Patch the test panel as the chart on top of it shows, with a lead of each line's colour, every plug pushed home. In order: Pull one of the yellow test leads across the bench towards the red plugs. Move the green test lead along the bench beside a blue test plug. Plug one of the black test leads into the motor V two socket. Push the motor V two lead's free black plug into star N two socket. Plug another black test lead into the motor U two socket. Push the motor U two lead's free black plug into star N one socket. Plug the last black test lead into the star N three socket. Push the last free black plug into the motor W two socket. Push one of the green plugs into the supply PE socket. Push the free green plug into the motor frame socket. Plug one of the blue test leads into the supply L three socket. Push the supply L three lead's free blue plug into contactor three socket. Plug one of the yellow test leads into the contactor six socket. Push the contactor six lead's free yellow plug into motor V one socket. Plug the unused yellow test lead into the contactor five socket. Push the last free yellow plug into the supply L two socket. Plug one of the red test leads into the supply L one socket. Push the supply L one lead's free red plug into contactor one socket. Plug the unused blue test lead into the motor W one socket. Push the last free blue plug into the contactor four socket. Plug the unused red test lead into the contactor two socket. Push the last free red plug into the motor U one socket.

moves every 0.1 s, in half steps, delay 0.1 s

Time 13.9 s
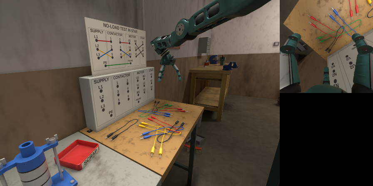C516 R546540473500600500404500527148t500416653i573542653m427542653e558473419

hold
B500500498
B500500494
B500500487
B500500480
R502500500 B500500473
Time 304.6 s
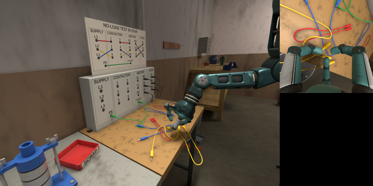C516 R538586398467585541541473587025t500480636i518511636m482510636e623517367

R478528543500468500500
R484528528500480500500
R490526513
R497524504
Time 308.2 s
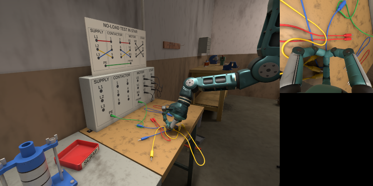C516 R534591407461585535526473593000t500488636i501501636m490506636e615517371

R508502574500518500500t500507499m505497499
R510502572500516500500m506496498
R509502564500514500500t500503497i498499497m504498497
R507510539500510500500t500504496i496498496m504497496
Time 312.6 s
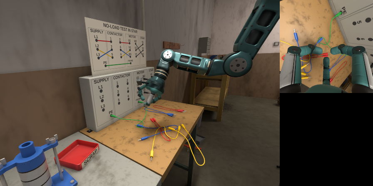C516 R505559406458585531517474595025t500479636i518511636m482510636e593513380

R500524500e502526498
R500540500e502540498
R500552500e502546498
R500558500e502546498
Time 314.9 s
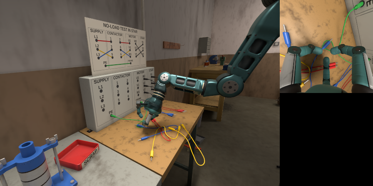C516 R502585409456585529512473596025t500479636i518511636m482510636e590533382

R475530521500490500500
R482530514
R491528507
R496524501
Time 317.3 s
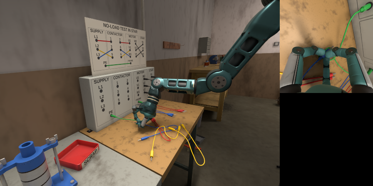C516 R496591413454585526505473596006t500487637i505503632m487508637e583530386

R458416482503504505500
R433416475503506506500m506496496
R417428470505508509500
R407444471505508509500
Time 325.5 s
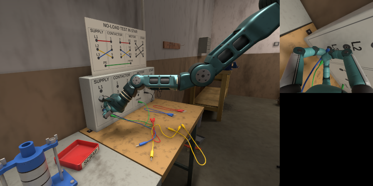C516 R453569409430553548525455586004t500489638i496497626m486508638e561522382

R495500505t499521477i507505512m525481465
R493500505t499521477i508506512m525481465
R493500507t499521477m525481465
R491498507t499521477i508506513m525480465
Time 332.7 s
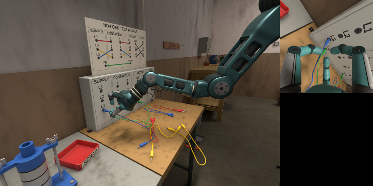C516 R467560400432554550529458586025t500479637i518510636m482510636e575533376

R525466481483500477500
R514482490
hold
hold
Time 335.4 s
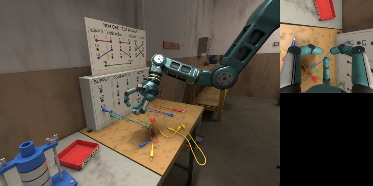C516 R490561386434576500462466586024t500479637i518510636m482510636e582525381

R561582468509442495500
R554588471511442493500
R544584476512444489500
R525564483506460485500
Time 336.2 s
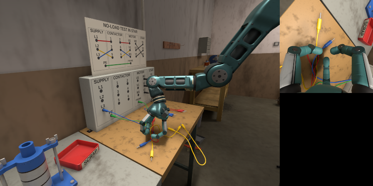C516 R506587377457585469415473545024t500479637i518510636m482510636e578522382

hold
hold
R498500500
hold
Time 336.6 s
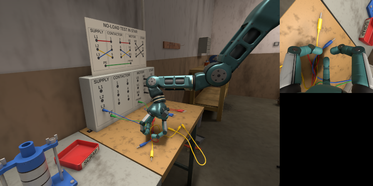C516 R506587377458585469415474545024t500479637i518510636m482510636e577522382

hold
R484512486500504500500
R469522474500508500500
R473520476500508500500
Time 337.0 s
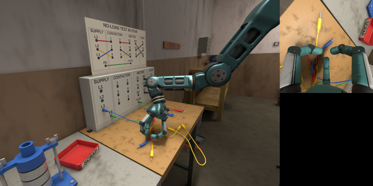C516 R505588376457585470415474546024t500479637i518510636m482510636e577522382

hold
hold
hold
hold
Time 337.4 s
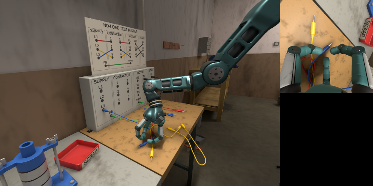C516 R501591373456585471417474549024t500479637i518510636m482510636e574520381

hold
hold
R493500495
R487500490
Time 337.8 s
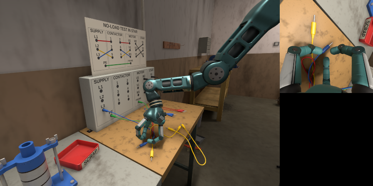C516 R502591373456585471417474549024t500479637i518510636m482510636e574520381

R487510490
R493520495
R496524499
R498520500t500503500i498499500m502499500
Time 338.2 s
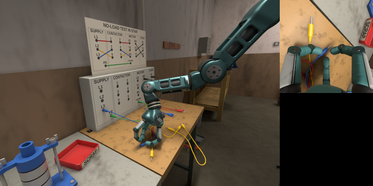C516 R499593371456585471417474549024t500479637i518510636m482510636e571518381

R500514500t500505500i496498500m504498500
R500510500i496498500m504498500
Rt500505500i496497500m504498500
R498508502t500504500i496497500m504498500
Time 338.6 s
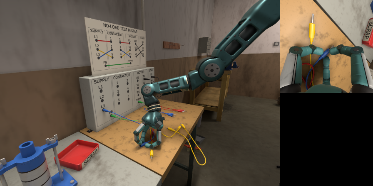C516 R500595371456585471417474549018t500483637i515509637m485509636e569517382

Rt500504500i496497500m504498500
Rt500502500i498499500m504498500
Rt500502498i497498498m502499498
Rt500504497i495497496m505497496
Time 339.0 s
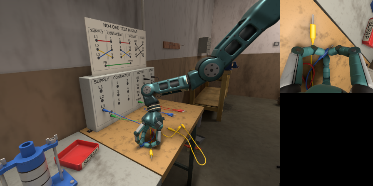C516 R499595371456585471417474549011t500485637i512507637m488507637e569517382

Ri494497496
Rt500505497m506497496
R500506500t500506497i496498499m506496496
R500500500i497498499m507496495
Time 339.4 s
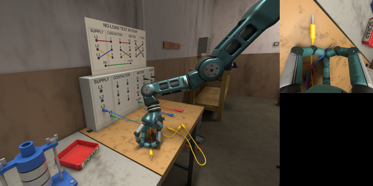C516 R499596371456585471417474549008t500485636i508504633m488507636e569517382

R500490500
R500482500
R500472502m507496495
R499456506500504502500t500505497i500500501m506497496
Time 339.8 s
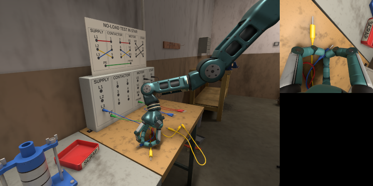C516 R499594371456585471417474549006t500486637i505503632m488507637e570518381

R496442514500510502500
R491430533499524506500
R484422556499540508500
R480426572497548506500m507496496
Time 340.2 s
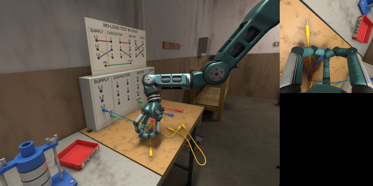C516 R498583375452584475422472555006t500486637i505503632m488507637e575521381

R475434581495550503500t500506496i499499500m507496495
R472444587497552504500i498499499m508495494
R469452591499554506500t500507496
R470458589499554506500t500505497i500500501m506497496
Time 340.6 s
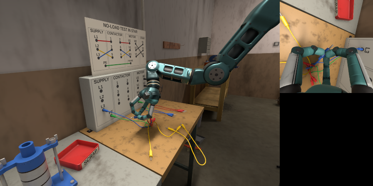C516 R493568391444582492447471580006t500486637i505503632m488507637e577521386

R467460590501554506500i501501502
R463464592501554506500
R461468592503554506500
R455476591503554506500
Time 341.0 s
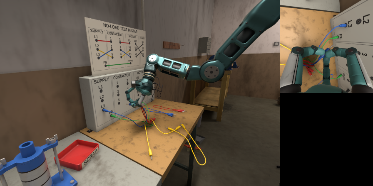C516 R486560410442580514482470594006t500486637i505503632m488507637e575519390

R452482586503552506500t500506496i499500500m507496494
R454492570503538505500m508495494
R463500547502522502500i499499499
R479504523502510502500
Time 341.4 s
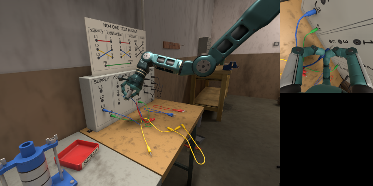C516 R476556430448577536517468593006t500486637i505503633m488507637e567511396

Ri499499500
Rt500505497i501501502m506496495
hold
hold
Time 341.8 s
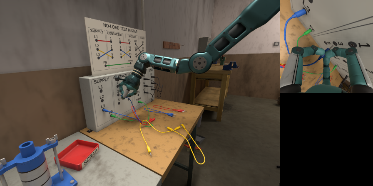C516 R474557432448577538520468592005t500486637i505503632m488507637e567511396

hold
hold
hold
R495498505493500493500
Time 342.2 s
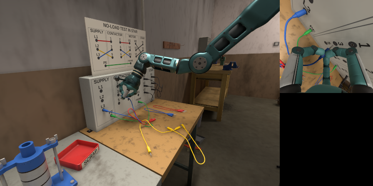C516 R474557431448577538520468592006t500486637i505503633m488507637e567511396

R493496509489500488500
R491494509491502491500
R495500503
R495500503
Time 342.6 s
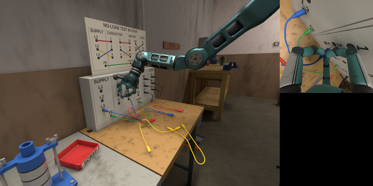C516 R473556433453581534519471594006t500486637i505503633m488507637e563506399

R495498503
R494498503
R495500503
hold
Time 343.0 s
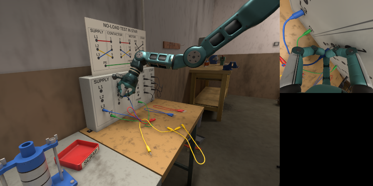C516 R472556433453581534519472594006t500486637i506503633m488507637e561504399

R498500502
Rt500505496i499500500m508496494
Rt500506496
Rt500506495i498499499m509495493
hold
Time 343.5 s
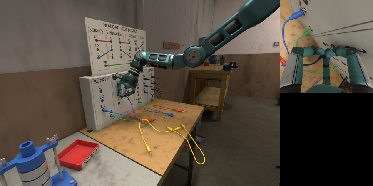C516 R472556433453581534519471594006t500486637i505503633m488507637e561504399

Rt500508494i497498498m511494491
Rt500512491i492496495m516490486
R496502501500502500500t500516488i489494491m520488481
R496500499505502509500t500513490i494497496m517490485
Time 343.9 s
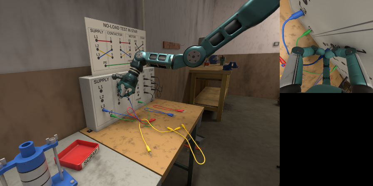C516 R472556433453581534519471594004t500486637i503502631m488507637e561504400

R500498498513502520500i500500502m516490486
R502498498520500529500t500510492i503502504m514492489
R502498498524500532500t500509493i504503504m512493490
R502496500522500529500t500510492i502501503m514492488
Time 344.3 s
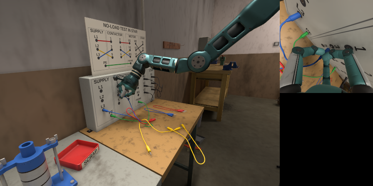C516 R472556434444572541524467591004t500486638i497498626m488507637e567511396

R502498500519500525500t500512490i500500501m516491486
R500498500507500511500
R498500500497500495500
R498498502t500513490i499500501m516490485
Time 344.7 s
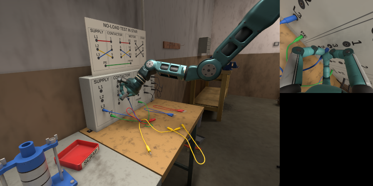C516 R472556434434557549530461587003t500486638i498499626m488507637e574518391

Rt500514488i498499500m518489483
Rt500514489i499500501m517490484
Rt500512490i501501503m516491486
hold
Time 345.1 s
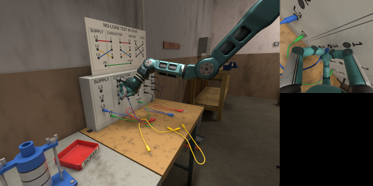C516 R471556434436561547528462588004t500486638i496498625m488507637e572517392

hold
R502496500t500515488i500500502m518489483
R502492498t500515487i499500501m519489482
R502494500
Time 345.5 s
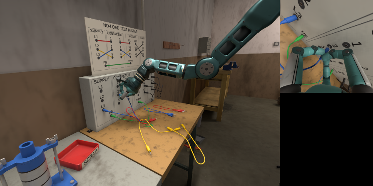C516 R472555434436561547528462588004t500486638i496498625m488507637e572517392

R500496500
Rt500517485i499499501m521488479
R498498502500500500500t500519483i498499499m523486476
R497500504t500520482i496498498m525485473
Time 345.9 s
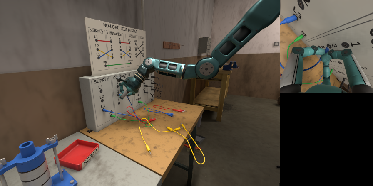C516 R472555434436561547528462588006t500486638i494497624m488507637e572517392

R495498505t500523482i494496495m527485474
R495498505
R493498507i494497495
R493498507t500524480i494497494m528484472
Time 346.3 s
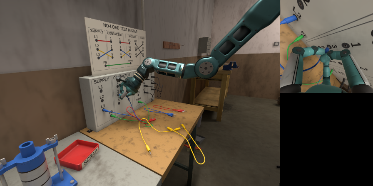C516 R471555434436561547528462588007t500487638i492495625m488507638e572516393

R493496505
hold
hold
hold
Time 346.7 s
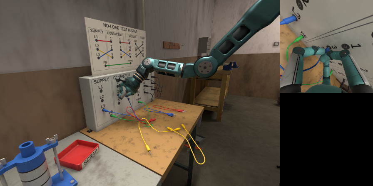C516 R470555434436561547528462588008t500487639i492495625m488507638e571515393

hold
hold
R500500500500500500500
hold
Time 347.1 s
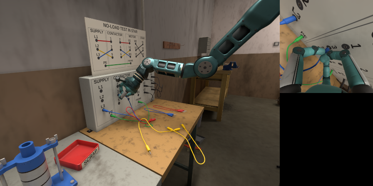C516 R471555434436561547528462588008t500487639i492495625m488507638e571515393

hold
Rt500524480i494496493m529483471
hold
R500500500
hold
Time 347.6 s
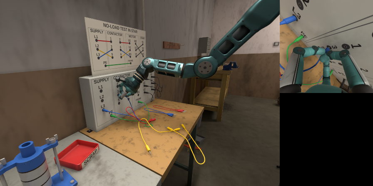C516 R471555434437562547528462588008t500487639i491495626m488507639e571515393

Rt500525479i493496492m530483470
hold
R500498502t500524480i495497493m529483471
R497496504t500516486i503502500m521488481
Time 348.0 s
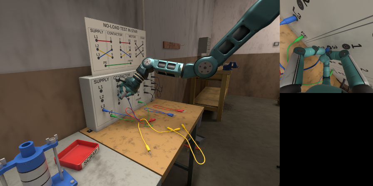C516 R471556434437562547528462588008t500488640i491495626m488507640e571515393

R497494506t500502494i517510507m506497492
Rt500495497i524514510m497502497
Rt500494497i524514511m496503497
Rt500495498i519511509m495503498
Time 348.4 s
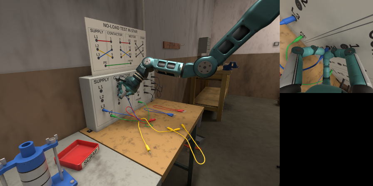C516 R470555435436561547528462588013t500483637i510506634m486508636e571515394

Ri507504502m497502499
Rt500499500i505503502m499500500
Rt500501500i504503502
R497502504500500500500
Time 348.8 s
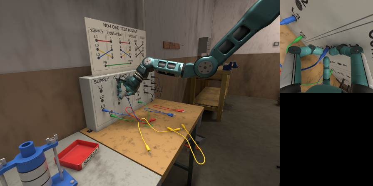C516 R471555435436561547528462588020t500481636i514508635m484509636e571515393

R498502502502500502500t500501500i505503503
R500504500503500505500
R505506497509500511500i505503503
R513510492517498521500
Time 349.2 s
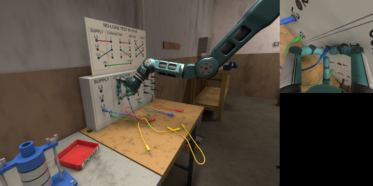C516 R471555435434557549530460587021t500482636i517510637m484509636e573517392

R520516485524498528500t500504500i497498500m503498500
R521514483522498527500t500505500i495497499m504498500
R516508488517498521500i494497498
R509504495509498511500t500504500i495497499m504498500
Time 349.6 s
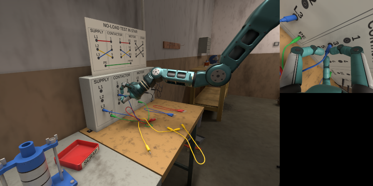C516 R474557432425537555536453581014t500486636i514508637m487508636e583524386

Rt500504500i495497499m504498500
Rm504498500
R498500502t500504500i496498500m504498500
R495500503t500504500i496498500m504498500
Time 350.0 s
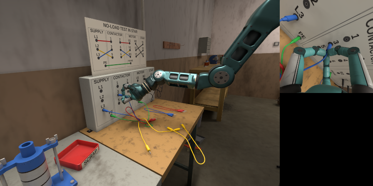C516 R474557432424535555536453580005t500490636i510506636m491505636e584525386

R491500505t500504500i496498500m504498500
R489500509t500504500i496498500m504498500
R484498512t500499501i495497500m505497500
R480498515t500501499i498499498m503498498
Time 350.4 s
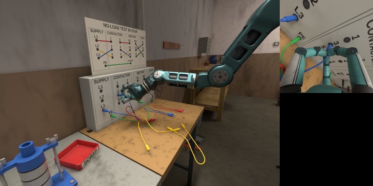C516 R473557432424535555536453581000t500492637i507504637m493504638e582524387

R477498517t500509494i489493490m512493489
R480498515t500516488i481489482m520489481
R480498515t500518486i478487478m523487476
Ri479488480m523487478
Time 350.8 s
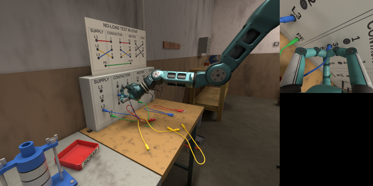C516 R472557433424535555536453581000t500494634i506503634m494504635e581523388

hold
hold
hold
R495500505
R506502497t500516488m522487479
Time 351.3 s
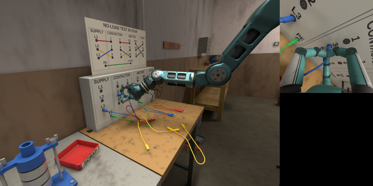C516 R472557433424535555536453581000t500494634i506503634m494504634e581523388

R509502493t500510493i486492487m515491486
R511500491t500496499i500500497m501500496
R511498491t500487502i511506501m490506501
R511498491500500500500t500486502i513507502m488507501
